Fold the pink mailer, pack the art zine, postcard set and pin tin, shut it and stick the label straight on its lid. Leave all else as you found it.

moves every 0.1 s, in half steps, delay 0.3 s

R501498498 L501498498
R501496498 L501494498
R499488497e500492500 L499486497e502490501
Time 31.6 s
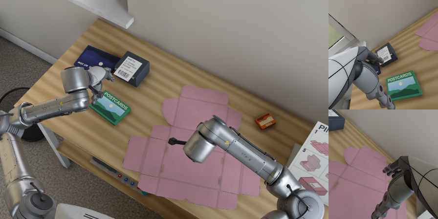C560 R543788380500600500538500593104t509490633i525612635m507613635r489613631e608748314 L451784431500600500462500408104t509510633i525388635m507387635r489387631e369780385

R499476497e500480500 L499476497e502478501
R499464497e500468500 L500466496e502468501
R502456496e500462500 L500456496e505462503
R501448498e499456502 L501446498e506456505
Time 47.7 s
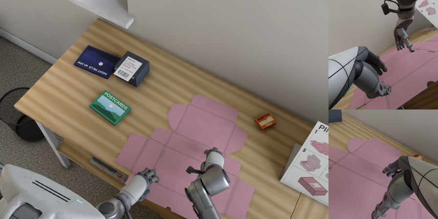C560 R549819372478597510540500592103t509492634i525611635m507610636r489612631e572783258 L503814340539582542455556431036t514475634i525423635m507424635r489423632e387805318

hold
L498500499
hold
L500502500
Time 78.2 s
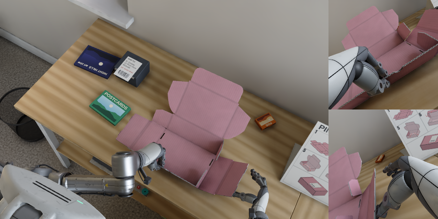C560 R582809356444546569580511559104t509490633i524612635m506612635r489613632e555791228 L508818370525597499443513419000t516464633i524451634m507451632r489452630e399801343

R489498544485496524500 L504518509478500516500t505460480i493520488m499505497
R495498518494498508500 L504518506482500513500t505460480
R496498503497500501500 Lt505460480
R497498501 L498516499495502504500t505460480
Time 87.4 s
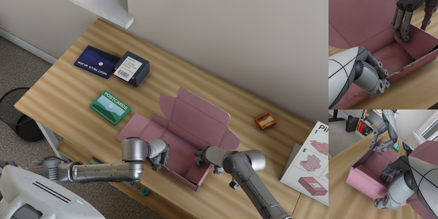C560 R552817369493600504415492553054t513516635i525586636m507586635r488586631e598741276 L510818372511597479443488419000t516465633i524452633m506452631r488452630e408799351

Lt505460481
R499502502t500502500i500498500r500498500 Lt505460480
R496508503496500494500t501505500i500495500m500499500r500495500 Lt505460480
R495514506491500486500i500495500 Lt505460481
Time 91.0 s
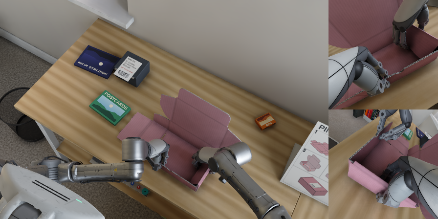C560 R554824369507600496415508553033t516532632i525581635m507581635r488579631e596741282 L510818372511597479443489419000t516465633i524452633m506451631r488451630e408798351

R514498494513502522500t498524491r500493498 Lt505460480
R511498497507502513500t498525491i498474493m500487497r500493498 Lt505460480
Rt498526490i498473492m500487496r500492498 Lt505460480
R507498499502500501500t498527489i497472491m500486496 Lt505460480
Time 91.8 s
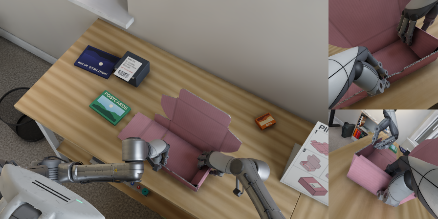C560 R555823369484598510417481552025t516536632i525577636m507578635r488576631e597747273 L510818372511597479443489419000t516465633i524452633m506451631r488451630e408798351

Rt498530487 Lt505460480
R505498498501500498500t498530487 Lt505460480
R504498500496500494500t497530487r501492498 Lt505460480
R502498501488500480500t497529488 Lt505460480
R499496502479500467500t497529488i496471490 Lt505460480
R498496504477500461500t496529488i496472490e503456555 Lt505460480
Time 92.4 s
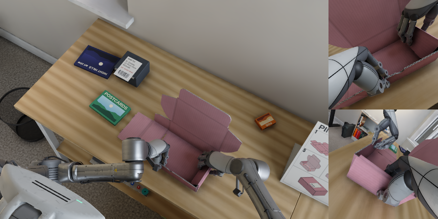C560 R555823369485598510416482552025t516536632i526577636m507577635r488576631e597746274 L510818372511597479443489419000t516465633i524452633m506451631r488451630e408798351

R499498502479500462500t496529488i497474491m500488496r500494499 Lt505460480
R504500500486500475500t496529488i498477492m500490497 Lt505460480
R508500497493500487500t496529488i498479493 Lt505460480
Rt495528488m500491498 Lt505460480
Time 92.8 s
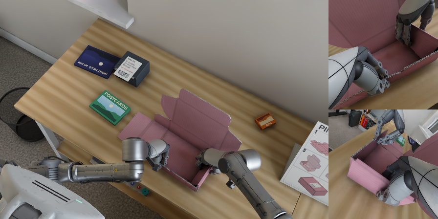C560 R554822369509599494416511552025t516533634i524574635m506575634r489571630e597738284 L510818372511597479443489419000t516465633i524452633m506451631r488451630e408799351

Rt495527489i498480494 Lt505460480
R508502497t496531486i498478492m500490497 Lt505460480
R504506500496500491500t496534484i498476491m500489497r500495499 Lt505460480
R502510501491500486500t496535484i498475491 Lt505460480
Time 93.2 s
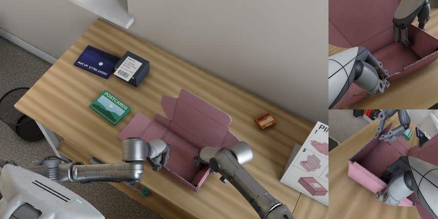C560 R554822369513599492416515552026t516533634i525574635m507575634r489571630e597737285 L510818372511597479443489419000t516465633i524452633m506451631r488451630e408799351

R501512503491500486500t496536484i498476492 Lt505461480
R498514504491500486500t496537483i497478492 Lt505461480
Rt497539482i497479493m499492499 Lt505461480
Rt505541480m499492498r500498500 Lt505461480
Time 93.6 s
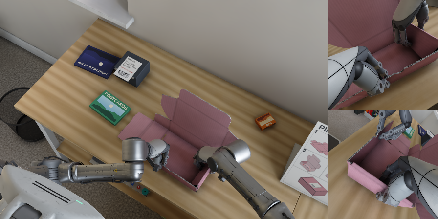C560 R554822369518598489417521552025t515530634i525571634m507573633r489569629e596737288 L510818372511597479443489419000t516465633i524452634m506451631r488451630e408798351

R504514500t505542481 Lt505461480
Rt505542481 Lt505461480
Rt505542481 Lt505461480
Rt505542481r500498500 Lt505461480
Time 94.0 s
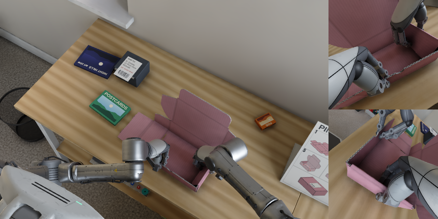C560 R553822369519597488418522552026t515529634i525570633m506572632r489568629e596737289 L510818372511597479443489419000t516465633i524452634m506451631r488451630e408798351

Rt505542481 Lt505461480
Rt505542481 Lt505461480
Rt505542481 Lt505461480
R504512500500498500500t505542481 Lt505461480
R507512499506498510500t505542481 Lt505461480
R510510498511500517500t505542481r500497500 Lt505461480
R511508497515500523500t505541481 Lt505461480
R511506497519500528500t505539481 Lt505461480
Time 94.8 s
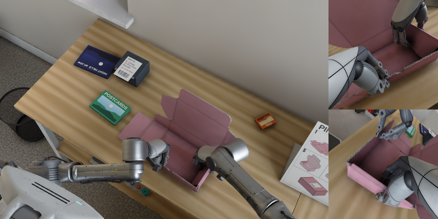C560 R554822369514599491416517552025t515530634i525571634m506572633r489568630e596738287 L510818372511597479443489419000t516465633i524452634m506451631r488451630e408798351

R508504497518500530500t504537482i498478492m500491497r500494498 Lt505461480
R505504498518500527500t504535484i498476491r500492498 Lt505461480
R504502500513502522500t503533485m500490497r500491497 Lt505461480
R501502503509502514500t503532486 Lt505461480
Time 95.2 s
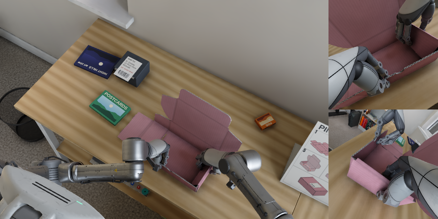C560 R555822369492600505415490552021t516536632i525573635m507573634r489571631e598741278 L510818372511597479443489419000t516465633i524452633m506451631r488451630e408799351

Rt503532486m499490496 Lt505461480
Rt503532486i496476491 Lt505461480
Rt503531486 Lt505461480
Rt502530487i496477491 Lt505461480
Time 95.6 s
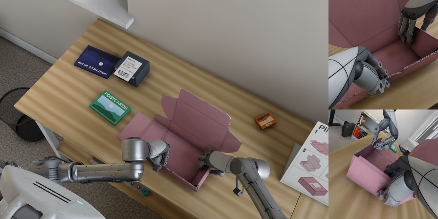C560 R555822369484598510417481552020t516536632i526572635m507573634r489571632e597745274 L510818372511597479443489419000t516465633i524452633m506451631r488451630e408799351

Rt502527489i497478492m500492497 Lt505461480
Rt501525491i498480493 Lt505461480
R498504504500500500500t501524491r500492497 Lt505461480
R496504503497500496500t501523491i498481493m500493497 Lt505461480
R494502504489500483500t501523492i497481494 Lt505461480
R490502506481500468500t501522492i497482494m500494498r500493498 Lt505461480
R490502506477500461500t501524492i498482494r500494498e499458560 Lt505461480
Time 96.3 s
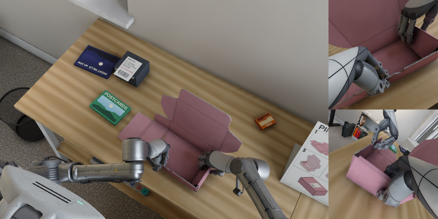C560 R555822369485598509416482552020t516536632i525572635m506572634r489571631e597744274 L510818372511597479443489419000t516465633i524452633m506451631r488451630e408798351

R492502507478502464500t501525491i499484495r500496499 Lt505461480
R495502504485502477500t502527490m500497499 Lt505461480
Rt502527490i498488497r500498500 Lt505461480
Rt501525491i498489497m500498500r500499500 Lt505461480
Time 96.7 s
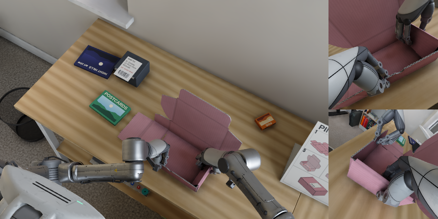C560 R554822369507600495415509552021t516533633i524570634m507571633r489568630e597736285 L510818372511597479443489419000t516465633i524452634m506451631r488451630e408798351

R503502499t501523491i499490497m500499500r500500501 Lt505461480
Rt502527490i499488497m500497500r500499500 Lt505461480
R499506502497498492500t503536484i498482494m500494499 Lt505461480
R498510504495498488500t503537482 Lt505461480
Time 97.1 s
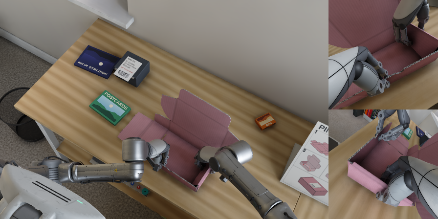C560 R554822369513599491416516553021t516532634i524569634m507571633r489567630e597736287 L510818372511597479443489419000t516465633i524452633m506451631r488451630e408798351

R498512504493500487500t504541481i498478493m499490498r500496499 Lt505461480
R498514504493500487500t504541481i498479493m499491498 Lt505461480
R498514504494500490500t504541480 Lt505461480
Rt506543479r500498500 Lt505461480
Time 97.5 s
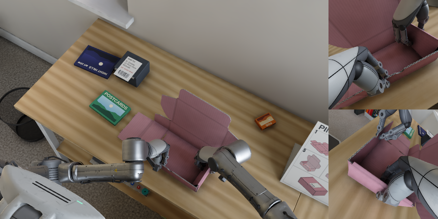C560 R554822369517598490417520552020t516533634i524568633m507570633r489567630e596736289 L510818372511597479443489419000t516465633i524452634m506451631r488451630e408798351

R502514501t506543479r500498500 Lt505461480
Rt506543479 Lt505461480
Rt506543479r500497499 Lt505461480
Rt506543479 Lt505461480
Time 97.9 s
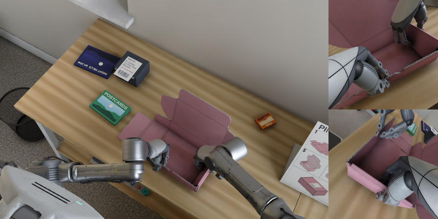C560 R554822369520597488418523552020t515531634i524566633m506568633r489565630e596736290 L510818372511597479443489419000t516465633i524452634m506451631r488451630e408798351

R502514501499498497500t506543479 Lt505461480
R503512499504500505500t506543479 Lt505461480
R505512498507500513500t506543479 Lt505461480
R505510498512498520500t505543480 Lt505461480
R506508496516500526500t505542479 Lt505461480
R506508496518500530500t505541480 Lt505461480
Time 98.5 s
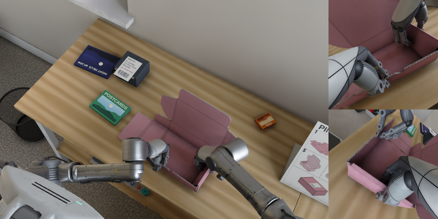C560 R554822369515598490417518552019t516532634i524566634m506568633r489565630e597736287 L510818372511597479443489419000t516465633i524452634m506451631r488451630e408798351

R505506498518500530500t505539481i498479492m500492497 Lt505461480
R503504499517502524500t504538482i498477491m500491496r500494498 Lt505461480
R500504500514502521500t504536483i498476490 Lt505461480
R499504502509500514500t504535483m500490495r500492497 Lt505461480
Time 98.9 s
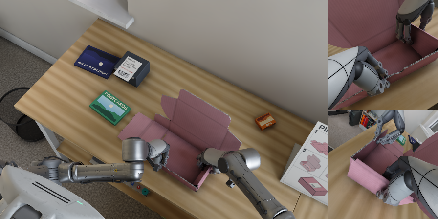C560 R555822369496600502415495552017t516536633i524569635m506569634r488567631e598740278 L510818372511597479443489419000t516465633i524452634m506451631r488451630e408798351

Rt504534483 Lt505461480
Rt503534484 Lt505461480
Rt503534484 Lt505461480
Rt502526490i497481493m500492497r500494498 Lt505461480
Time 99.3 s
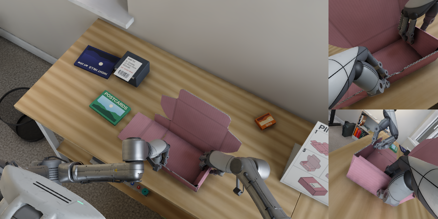C560 R556822369484598510416482552015t517538632i526569635m506569634r488568631e598744274 L510818372511597479443489419000t516465633i524452634m506451631r488451630e408798351

Rt501509497i499493498m500497499r500498499 Lt505461480
Rt500500499i500501500m499500500r500501500 Lt505461480
Rt500501500i500499500m500499500r500499500 Lt505461480
R495504502497500496500i500499500m500499500r500499500 Lt505461480
R492502503488500480500t500501501i498497499m501500500e504470531 Lt505461480
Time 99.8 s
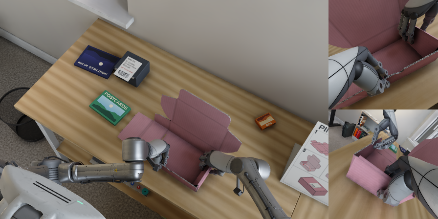C560 R555822369484598510416482552019t516536632i526570636m506570635r488569631e598744274 L510818372511597479443489419000t516465633i524452634m506451631r488451630e408798351

R488500505479500467500t500508499i498493498m500499500 Lt505461480
R488498505477500461500t501515496i498490497m500496499r500498499 Lt505461480
R490498506478500464500t501516495i499492498r500497499 Lt505461480
R494498504487500478500t501514496 Lt505461480
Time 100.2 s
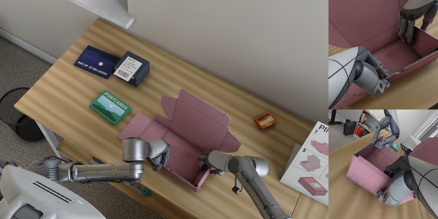C560 R555823369494600504415493552021t516533633i525570635m507571635r488569632e598738280 L510818372511597479443489419000t516465633i524452634m506451631r488451630e408798351

R495496502t501510497i500496499m500499500r500499500 Lt505461480
Rt500508498i500498500m500501500 Lt505461481
Rt500505498i500499500 Lt505461480
R497498501502500501500t501509497 Lt505461480
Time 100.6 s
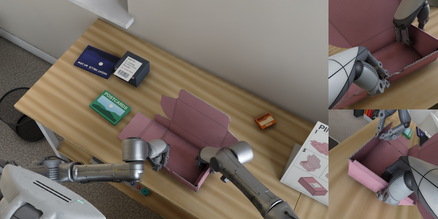C560 R555823369514599491416517552018t516534634i525568635m507568634r488567631e597735287 L510818372511597479443489419000t516465633i524452633m506451631r488451630e408799351

R500498500508500511500t502522492i499491497m500496499r500498500 Lt505461480
R504500497513500522500t504537484i498482494m500491497r500496499 Lt505461480
R505500496518500530500t505541479i497479492m499490496r500495498 Lt505461480
R502500496521500533500t505538480i497479492m499490496r500494498 Lt505461480
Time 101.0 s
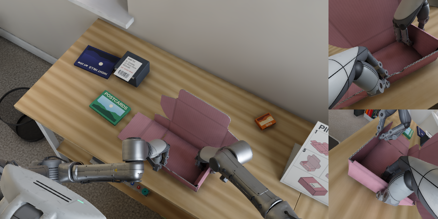C560 R554822369513599492416515552019t516533634i525568635m507569634r488567631e598735286 L510818372511597479443489419000t516465633i524452634m506451631r488451630e408798351

R499500497518500530500t504535481 Lt505460481
R496498500513500522500t503532483r500495499 Lt505460481
R492498503507500513500t503531483m500493497 Lt505460481
Rt503531483r501494498 Lt505460481
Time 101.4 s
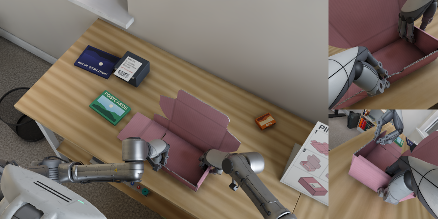C560 R556823369491599506416490553004t518543631i525563634m506563633r488563630e598741276 L510818372511597479443489419000t516465633i524452633m506451631r488451630e408799351

Rt502531483r501493498 Lt505460480
Rt502531483 Lt505460480
R490498502t502531483 Lt505460481
Rt502531484r500492497 Lt505460481
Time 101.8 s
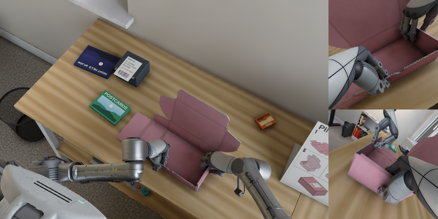C560 R556823369484598510416481552003t518544631i526563634m506563633r489563631e598743275 L510818372511597479443489419000t516465633i524452633m506451631r488451630e408798351

Rt502531484 Lt505460481
Rt502531484 Lt505460480
Rt502531483 Lt505460480
Rt501531483 Lt505460481
Rt501531484 Lt505460481
Rt501531484 Lt505460481
Rt501531484 Lt505460480
Rt501531484 Lt505460480
Rt501531484 Lt505460481
Rt501531484 Lt505460481
Rt501531484 Lt505460481
Rt500531484 Lt505460480
Rt500531483 Lt505460480
Rt500531483i497483493r500491496 Lt505460481
Rt500531484m500493497 Lt503469487i495515492m500504498
R487498503495502493500t500531484 Lt501489497i498505498m500501500r500501500
R487498504489502486500t500531484i496484493e503470529 L496514498t500501500i501500500m500499500r500499500
R485498503486502479500t500531483r500492497e503466538 L496512498i500499500
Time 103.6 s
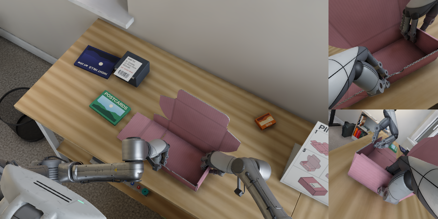C560 R556823369484598510416481552003t518544631i526563634m506563633r489563631e598743275 L510818372511597479443488419000t516465633i524452633m506451631r488451630e408798351

R487498503485502477500t500531483e501470534 L497498496i500499500m500499500r500498500
R490498502488502480500t500531483e497480532 L500462496t500499499i500498500m500498500
R493500501490502484500t500531483 L508430493501502498500t500501499i501494501m500496500r500497500
Rt500532483 L523436482504510497500t499504500i501493499m500489502r500491501
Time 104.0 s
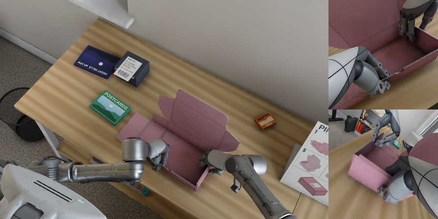C560 R555823369496600502416496553003t518543631i526562634m507563633r489563631e599736281 L510819372510597478443488419001t516468634i524452633m506450631r488451630e408799351

R498500499t500532482m500495498 L541460469510522494500t499507500i502476499m500484503r500485501
Rt500535482i496481493m499491498 L571480449518542487500t499508501i501474500m500483503r500484501
Rt500535482 L595490432524560479500t498509501i500478502m500484502r500483501e530482529
Rt500535482i497480492 L596496430527564478500t498509501i499488502m500486501r500488500
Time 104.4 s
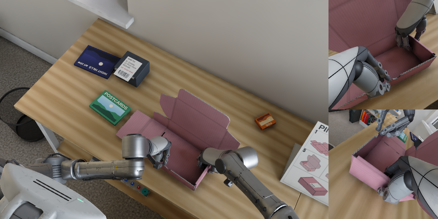C560 R555823369505600497416506554003t518543631i526562634m507563633r489562630e598734284 L513808370511597480439491421010t515471633i524448634m506442632r488444630e414797354

Rt500535481m500491496 L580498440523556481500t499507500i500493501m500490501r500488500
Rt500535480 L545498465512534486500t500503500
Rt500535480i495482492 L514500487t500500499
R498502499499500497500t500535480 L498500499t500498500
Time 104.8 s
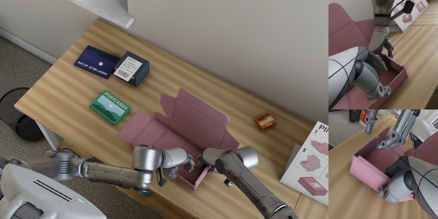C560 R555823369505600497416506554003t518543632i526562635m506562634r489562631e598734284 L533806357517598492412512453045t513482634i525421635m506422635r488424631e422793359

Rt500535480 Lt500498500
Rt499535480i496481491 Lt500497500
Rt499535480
Rt499535480
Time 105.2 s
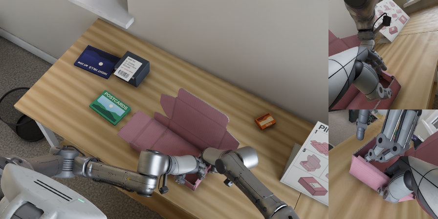C560 R555823369506600496416507554003t517543632i525562635m506562634r489562631e598734284 L537806354521598494409517463048t513483634i525418635m506419636r488418631e422793360

R498500499502502501500t499519492i500490496m500496498r500496499 L495502502500502500500
R501500498504504506500t500499500i501500500m500499500r501500500 L489510508500506500500
R501500498505506507500i501500500m500501500r500501500 L487516507501506498500
R501500498505506507500i500501500 L491518504
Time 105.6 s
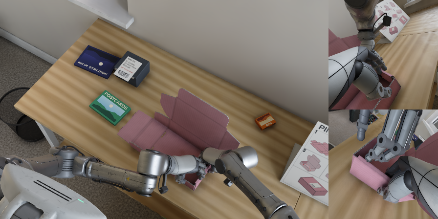C560 R555823369505600497416506554004t517543632i523563635m506563634r489562631e598734284 L537806354521598493409517463046t514480634i525418635m506419636r488418631e421793360

Rt500500499m500501500r500501500 L495518502500502500500
L498518499
Rt500501500 L496524498
Rt499499501i501499499r499500500 L496528498i499500501
